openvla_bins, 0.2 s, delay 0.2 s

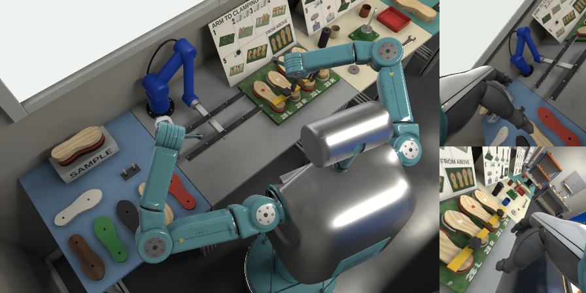R 319 -245 1447, -1 48 88, 78 -55 31, 75, tips 15 1 124, 21 92 126, 4 92 125. L -156 -19 1170, 0 48 87, 41 80 -44, 96, tips 15 12 123, 21 -106 124, 4 -106 125. Base. Camera 1345, 0 -48 -88

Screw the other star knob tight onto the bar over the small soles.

done
